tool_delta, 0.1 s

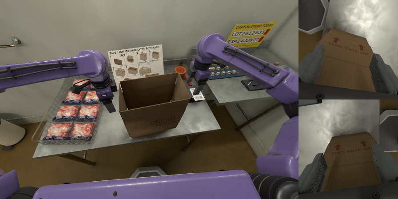R 221 431 395, 0 100 -2, 20 -2 -98, 77. L -175 431 296, 1 100 -2, -28 2 96, 77. Base. Head -4 54. Camera 734, 0 81 59, 100 0 0

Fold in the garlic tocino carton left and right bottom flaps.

R498499499502500495500 L498500498498500504500 B500500500
